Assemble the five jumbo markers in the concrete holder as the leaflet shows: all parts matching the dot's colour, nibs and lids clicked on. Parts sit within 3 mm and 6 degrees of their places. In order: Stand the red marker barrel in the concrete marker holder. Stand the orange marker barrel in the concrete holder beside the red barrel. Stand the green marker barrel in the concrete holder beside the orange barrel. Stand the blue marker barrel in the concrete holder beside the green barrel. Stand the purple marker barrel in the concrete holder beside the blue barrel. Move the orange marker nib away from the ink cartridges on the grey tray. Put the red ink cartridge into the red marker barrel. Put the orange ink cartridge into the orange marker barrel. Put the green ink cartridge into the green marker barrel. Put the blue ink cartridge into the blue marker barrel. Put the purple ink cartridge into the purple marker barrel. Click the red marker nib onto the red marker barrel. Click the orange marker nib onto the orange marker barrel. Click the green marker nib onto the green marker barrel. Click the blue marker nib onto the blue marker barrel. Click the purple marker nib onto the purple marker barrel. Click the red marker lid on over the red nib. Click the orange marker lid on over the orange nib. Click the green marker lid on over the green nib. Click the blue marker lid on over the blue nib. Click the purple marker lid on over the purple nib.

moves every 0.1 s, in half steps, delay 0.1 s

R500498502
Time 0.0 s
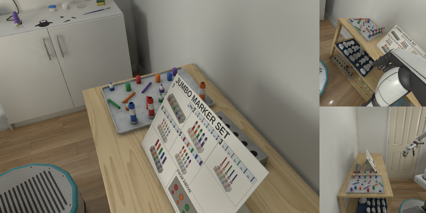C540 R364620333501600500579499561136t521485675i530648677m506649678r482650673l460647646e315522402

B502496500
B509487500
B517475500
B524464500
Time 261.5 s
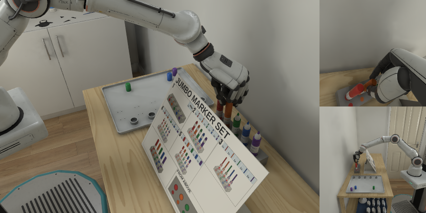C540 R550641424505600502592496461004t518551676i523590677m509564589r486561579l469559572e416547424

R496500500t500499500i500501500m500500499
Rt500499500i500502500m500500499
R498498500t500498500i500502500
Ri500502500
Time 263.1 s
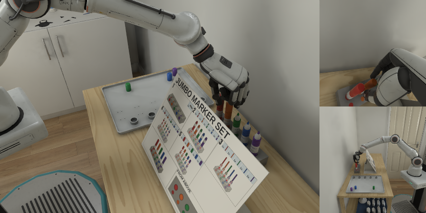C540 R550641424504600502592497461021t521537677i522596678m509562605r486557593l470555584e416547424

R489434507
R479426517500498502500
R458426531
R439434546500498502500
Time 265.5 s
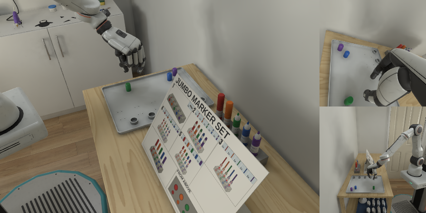C540 R461647493501600499596498472021t521537677i521596678m509562605r486557594l470555585e369520439

R462560527
R479548513
R492528503
hold
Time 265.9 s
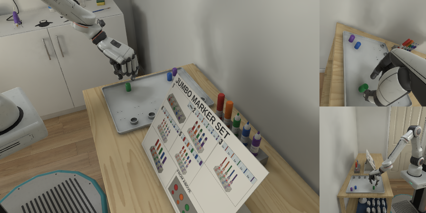C540 R454660499500600499596500473021t521537677i521596678m509562605r486557594l470555585e372523447

R500498498500498500500
hold
hold
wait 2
R500500496
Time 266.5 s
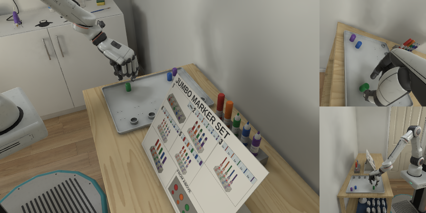C540 R454660499500600499597500474021t521537677i521596678m509562605r486557594l470555585e372523447

R502500496
hold
R500498498
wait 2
R498520498
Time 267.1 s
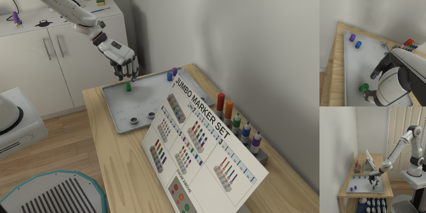C540 R454660498500600500597500474021t521537677i521596678m509562605r486557594l470555585e372523447

R498540498
R498546498
R498534498
R498520498
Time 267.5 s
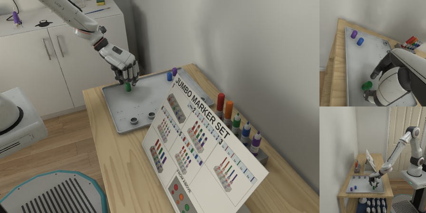C540 R454667498500600499597500474021t521537677i521596678m509562605r486557594l470555585e376526451

hold
hold
Rt500504500i500498500
Rt500506500i500495500
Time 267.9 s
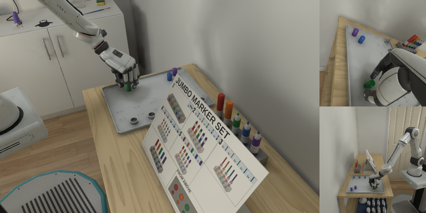C540 R454670498500600499597500474021t521537677i521596678m509562605r486557594l470555585e377527452

Rt500506500
Rt500506500i500495500
Rt500505500i500495500
Rt500505500i500495500
